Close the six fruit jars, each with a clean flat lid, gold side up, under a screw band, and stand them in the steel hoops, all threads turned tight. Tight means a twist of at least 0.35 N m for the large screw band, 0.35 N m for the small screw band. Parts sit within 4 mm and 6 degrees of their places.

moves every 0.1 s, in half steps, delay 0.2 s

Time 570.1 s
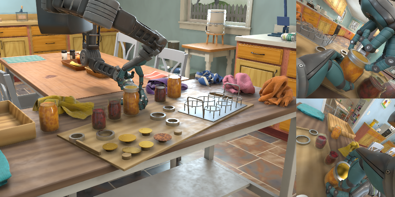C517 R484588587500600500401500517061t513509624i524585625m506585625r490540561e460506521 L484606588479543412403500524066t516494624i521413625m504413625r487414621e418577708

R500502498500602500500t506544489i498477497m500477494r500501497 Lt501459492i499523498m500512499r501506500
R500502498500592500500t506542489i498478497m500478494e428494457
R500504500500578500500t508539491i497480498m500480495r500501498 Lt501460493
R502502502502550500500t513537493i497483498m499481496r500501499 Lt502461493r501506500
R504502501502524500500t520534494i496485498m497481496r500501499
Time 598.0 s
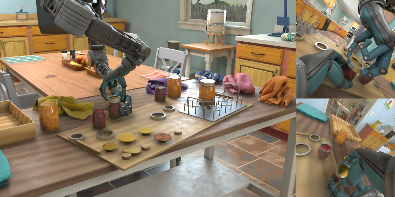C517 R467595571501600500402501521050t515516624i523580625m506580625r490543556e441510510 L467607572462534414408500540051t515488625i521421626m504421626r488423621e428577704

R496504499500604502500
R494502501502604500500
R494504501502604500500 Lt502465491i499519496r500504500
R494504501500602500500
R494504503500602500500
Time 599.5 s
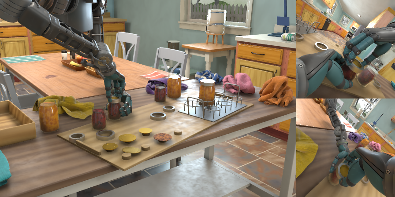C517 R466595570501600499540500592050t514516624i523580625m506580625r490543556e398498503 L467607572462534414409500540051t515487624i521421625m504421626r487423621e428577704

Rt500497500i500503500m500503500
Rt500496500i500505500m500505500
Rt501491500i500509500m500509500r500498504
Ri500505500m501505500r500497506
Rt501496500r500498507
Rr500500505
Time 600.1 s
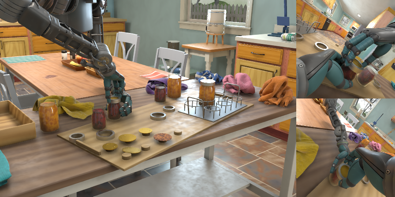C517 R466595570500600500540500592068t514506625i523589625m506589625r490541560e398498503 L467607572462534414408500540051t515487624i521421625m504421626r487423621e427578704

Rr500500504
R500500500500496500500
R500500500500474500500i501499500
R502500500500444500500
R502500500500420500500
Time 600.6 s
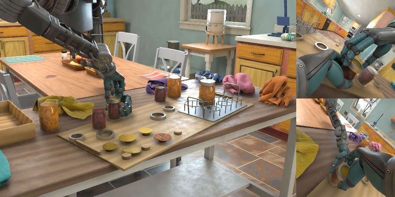C517 R466596570500600500532500595068t515505625i523588625m506588625r490540566e400499502 L467607572462534414408500540051t515487624i521421625m504421626r487423621e427577704

R502500500500406500500
R502500500500400500500e589524504
R504500501500398500500
R504498499498398500500
R500500500498398500500
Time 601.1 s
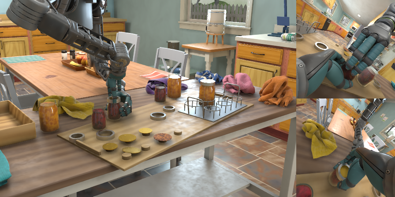C517 R466596570501600500458500591068t515505625i524588625m506588625r490540566e420506503 L467607572462534414408500540051t515487624i521421625m504421626r487423621e427578704

R502500500498398500500
R502502500498400500500
R502502502500400500500e575512532
R500502502500398500500
R500500502498398500500
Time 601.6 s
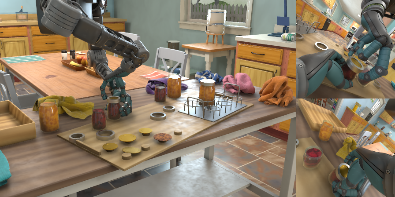C517 R467596571500600501400500509068t515505625i524588625m506588625r490540566e441511510 L467607572462534414408500540051t515487624i521421625m504421626r487423621e427578704

R500500502498402500500e552500529
R500500502500414500500
R500500500500432500500
R498500500498462500500
R500500502500486500500
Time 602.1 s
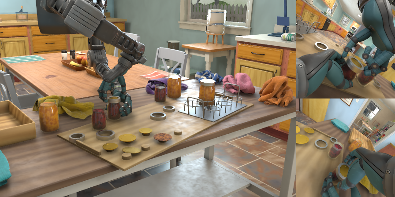C517 R467595571500600500427500432068t515505625i524588625m506588625r490540566e453511516 L467607572462534414408500540051t515487624i521421625m504421626r487423621e427578704

R500500500500498500500
R500500500
Rt500505500i500494500m500494500
R500500502t500511500i500489500m500488500
R500498502t500511500i500495500
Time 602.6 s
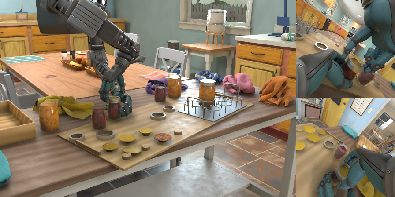C517 R467595571500600500431500427068t515505625i524588625m506588625r490540566e454511517 L467607572462534414408500540051t515487624i521421625m504421626r487423621e427578704

Rt500503500i500495500m500495500
Rt501505499m500497499
Rt502522496i498487498m499488497r500500498
R502500502500504500500t503538489i498480496m499481494r500500497
R502500500500528500500t503540488i498479496m499480494r500500497
R502500500500556500500t503538489i498478496m500480494r500500497
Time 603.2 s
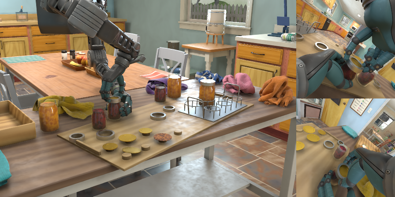C517 R467595571500600500430500428049t515515624i524579625m506578625r490540564e454511517 L467607572462534414408500540051t515487624i521421625m504421626r487423621e427578704

R502500498500580500500t504532492i498481497m500482495r500500497
R502500498500596500500t503525495i498485498m500486497r500500497e458494473 Lt501467493i500518497m500510498
R502500498500600498500t503516498i498490499m500490498r500500497
R504500497500602498500t503507499i499494499m500494499r500501497
R502500498502602500500t502500500i499498500m500498500r500501497
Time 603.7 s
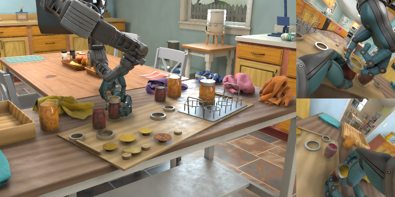C517 R467595571500600499401500485049t513515624i524579625m506579625r490540560e445511512 L467607572462534414409500540051t515487624i521421626m504421626r487423621e427578704

R502502498502602500500t502503500i499496500m500496500r500502500
R502502498500602500500t502509500i499494500m500494499r500501502
R501502496500602498500t502518498i499489499m500490498e416472475
R501502496500602498500t503527495i499484498m500485496r499500500
R501502496500602498500t503528494i498483497m500484496r500500498
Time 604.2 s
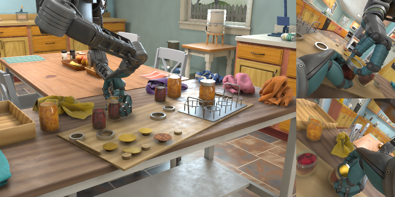C517 R467596571499600499430500572051t515514625i524580626m506579626r490542559e424508504 L467607572462534414409500540051t515487624i521421626m504421626r487423622e427578704

R500502498500602500500t503526494r500501498
R500502498500600498500t503523495i498485497m499485496r500501498
R502502498500588498500t502519497i499487498m499488497r500501498
R500502498502570498500t501516498i499490499m500490498
R500500498502540498500t500515498m500491498
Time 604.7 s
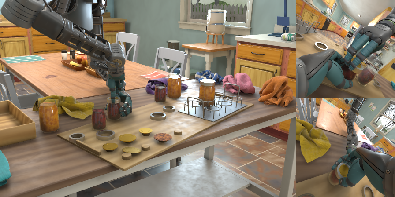C517 R467596570499600499523501597049t516515624i524579625m506578625r490543556e402501502 L467607572462534414409500540051t515487624i521421626m504421626r487423622e427578704

hold
hold
Rt500516498
R500502500t500512498i499492499m500492498
Rt500504500i500497500m500497500
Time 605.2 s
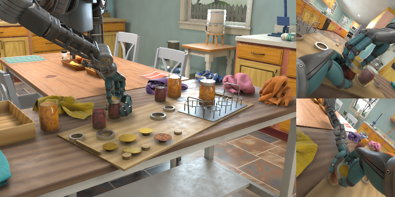C517 R467596570500600501540499592051t515513624i525580626m507579626r490543555e399499503 L467607572462534414408500540051t515487624i521421626m504421626r487423622e427578704

Rt500499500i500501500m500501500
Rt500497500i500503500m500503500
Rt500495500i500505500m500505500
R500500500500500500500t500491500i499509500m500509500r500498504
Rt500494500i499506500m500507500r500497506
Ri499502500r500497507
Rr500499506
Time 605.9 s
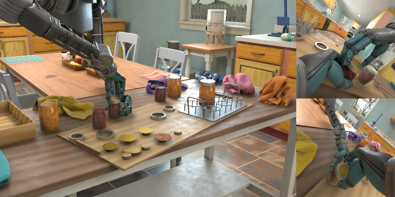C517 R467596570500600500540500592068t515505625i524589626m507588626r490541559e399499503 L467607572462534414408500540051t515487625i521421626m504421626r487423622e427578704

Rr500500504
R500500500500494500500t500501500m500499500
R500502500498468500500r500500501
R502502502498438500500r500500501
R505498503500412500500 Lr501505499
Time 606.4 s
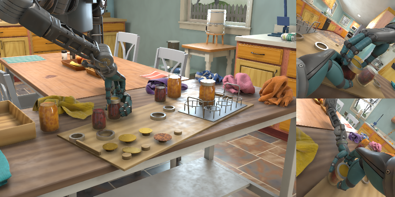C517 R467596570500600500531500595068t515505624i524588626m507588626r490540565e401500502 L467607572462534414408500540051t515487625i521421626m504421626r487423622e427578704

R505498503500394500500
R505498505500386500500e604530510
R503500506500386500500
R501500504500386500500 Lt501466492i499519496
R499502504498386500500e599520531
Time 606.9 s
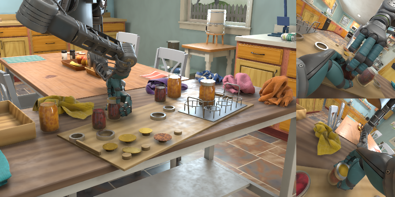C517 R468596571500600500432500573067t515506624i524588626m507588626r490540566e424508504 L467607572462534414408500540051t515487625i521421626m504421626r488423621e427578704

R499502504498386500500
R499500504498386500500
R497500505498386500500e574508536
R496500503498390500500
R496502501500402500500
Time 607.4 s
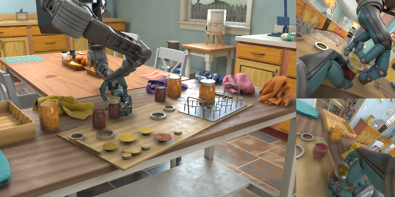C517 R467596572500600500401500486067t515506624i524588626m507588626r490540566e446512513 L467607572462534414408500540051t515488624i521421625m504421626r488423621e427577704

R496502501500422500500
R496500501498456500500
hold
R500500500500498500500
hold
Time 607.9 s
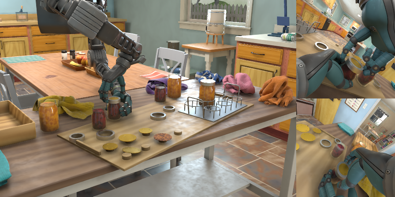C517 R466596572500600500425500434067t515506624i524588626m507588626r490540566e454513517 L467607572462534414408500540051t515488624i521421625m504421626r488423621e427577704

hold
R501500496t500506500i500496500m500494500
R505498491t500512500i500490500m500488500
R503498492t500511500i500490500m500488500
Rt500510500i500489500m500497500
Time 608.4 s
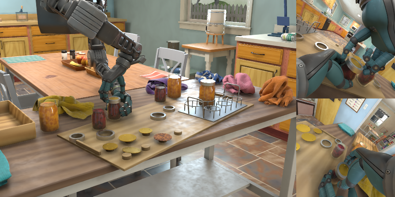C517 R467596571500600500425500434057t515511625i524583626m507582626r490540566e453512517 L467607572462534414408500540051t515488624i521421625m504421626r488423621e427577704

Rt500507499i500498499m500496498
R502500500500506500500t502524495i499491498m499488496r500500497
R502500500500530500500t504539488i498483496m499480493e495496497
R502500498500560500500t504542486i498480496m499478493r500500497
R504500497500586500500t505543485i498477495m500475492r500500497
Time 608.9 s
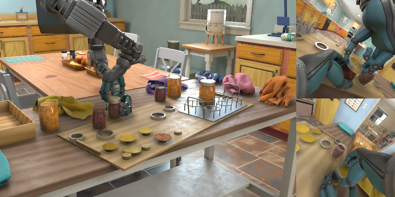C517 R467596571500600500416500446049t515516624i524580625m506579625r490540563e452512516 L467607572462534414408500540051t515487624i521421625m504421626r488423621e427578704

R503500495500602500500
R501500496500608500500r500500497
R501500496500610500500r500501497e431486467
R501500496500610500500
R501500496500610500500t506541486r500501498
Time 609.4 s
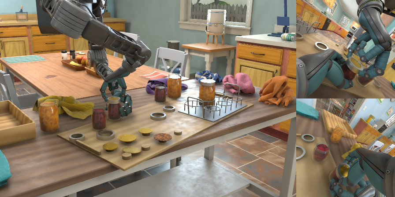C517 R467596571500600500404500528049t514516624i524580625m507580625r490541559e438511509 L467607572462534414409500540051t515487624i521421625m504421626r488423621e427578704

R501502496500612500500
R501502496500608498500t506540487i497478496m499476493r500501498
R501500496500596498500
R501500496500578500500
R504500497502546500500t506538488i498478496m499476493r500501499
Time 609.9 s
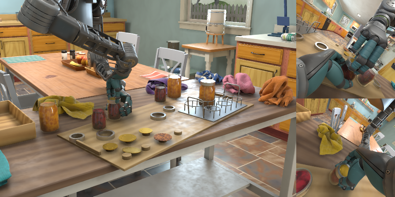C517 R467596570499600500476500597049t513516624i524580625m507580626r490542556e415505503 L467607572462534414409500541051t515487624i521421625m504421626r488422621e428578704

R506500497t510537488i497479496 Lt502466492i499521496m500512497
R506500497500506498500t513537489i497480496 Lt503465491i499522495m500513496
Rt514536489i496481496 Lt503464491i499523495
Rm498476493 L498502500m500514496
Rt511527494i497486498m498482496 Lt502472494i499518497m500510497r500505499
